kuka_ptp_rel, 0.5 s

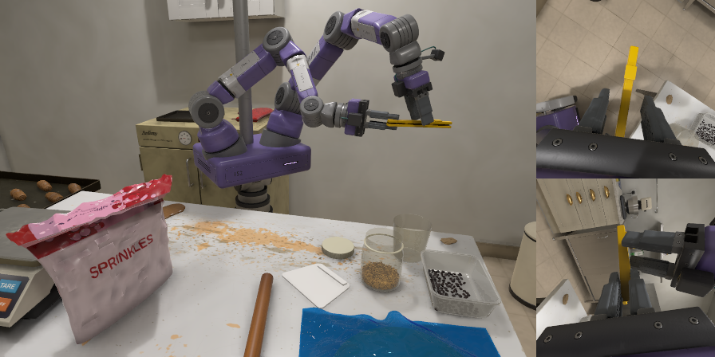R joints -79 70 -63 115 -11 -60 134, 533 181 252, 77 63 -7, 3 7 100, 16. L joints -8 36 3 68 135 -78 87, 572 240 265, 15 35 -92, 92 -38 0, 47. Torso joints 134. Camera 1204 -545 457, -83 43 -36, 47 88 -3

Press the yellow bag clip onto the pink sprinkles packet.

R: PTP_REL {A1 8.68, A2 -11.32, A3 13.89, A4 -0.03, A5 0.60, A6 2.61, A7 -17.10}
R: GRIP(0.0)
L: PTP_REL {A1 -0.17, A2 -0.10, A3 0.09, A4 -0.63, A5 0.09, A6 -0.69, A7 -0.35}
